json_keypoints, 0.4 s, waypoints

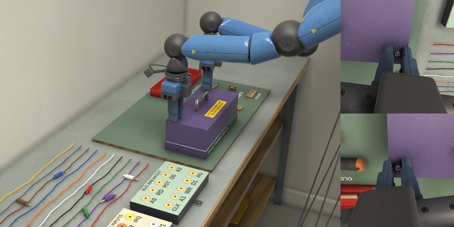R 500 -248 131, 0 0 -100, 31 95 0, 16. L 632 -18 131, 0 0 -100, 59 81 0, 16. Base. Camera 788 1435 873, -9 -89 -45, -100 8 2
{"right": {"points": [500.0, -247.5, 251.0, 494.8, -264.8, 131.0, 505.8, -230.9, 130.9]}, "left": {"points": [632.9, -18.1, 251.2, 642.8, -3.1, 131.2, 621.8, -31.9, 131.2]}, "base": [0.0, 0.0, 0.000]}

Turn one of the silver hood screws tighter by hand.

{"right": {"points": [499.7, -246.9, 251.4, 496.8, -256.7, 131.4, 503.0, -237.7, 131.4]}, "left": {"points": [632.8, -18.0, 251.3, 638.2, -9.4, 131.3, 626.3, -25.5, 131.2]}, "base": [0.1, -0.1, 0.000]}
